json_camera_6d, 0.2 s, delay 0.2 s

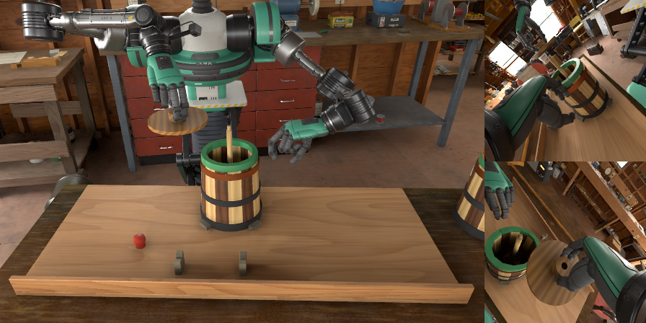R -157 -117 877, 1 86 51, 40 47 -79, 35, tips 15 19 124, 24 71 125, 6 69 125, -10 43 56, -22 42 51. L 110 -13 945, -33 80 49, 94 31 14, 36, tips 15 -22 125, 23 -72 125, 6 -73 125, -10 -40 66, -21 -39 60. Base. Camera 1440, -1 -86 -52
{"right": {"position": [-0.157, -0.117, 0.877], "rotation": [0.917, -0.212, 0.338, 0.399, 0.468, -0.789], "gripper": 0.035, "thumb": [0.015, 0.019, 0.124], "index": [0.024, 0.071, 0.125], "middle": [0.006, 0.069, 0.125], "ring": [-0.010, 0.043, 0.056], "little": [-0.022, 0.042, 0.051]}, "left": {"position": [0.110, -0.013, 0.945], "rotation": [0.036, -0.511, 0.859, 0.942, 0.305, 0.143], "gripper": 0.036, "thumb": [0.015, -0.022, 0.125], "index": [0.023, -0.072, 0.125], "middle": [0.006, -0.073, 0.125], "ring": [-0.010, -0.040, 0.066], "little": [-0.021, -0.039, 0.060]}, "base": [0.000, 0.000, 0.000]}

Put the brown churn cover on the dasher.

{"right": {"position": [-0.095, -0.121, 0.884], "rotation": [0.917, -0.205, 0.342, 0.399, 0.468, -0.788], "gripper": 0.021, "thumb": [0.017, 0.046, 0.117], "index": [0.022, 0.057, 0.121], "middle": [0.005, 0.056, 0.121], "ring": [-0.010, 0.043, 0.056], "little": [-0.022, 0.042, 0.050]}, "left": {"position": [0.110, -0.013, 0.945], "rotation": [0.036, -0.511, 0.859, 0.942, 0.305, 0.143], "gripper": 0.036, "thumb": [0.014, -0.022, 0.125], "index": [0.023, -0.072, 0.125], "middle": [0.006, -0.073, 0.125], "ring": [-0.010, -0.040, 0.066], "little": [-0.021, -0.039, 0.059]}, "base": [0.000, 0.000, 0.000]}
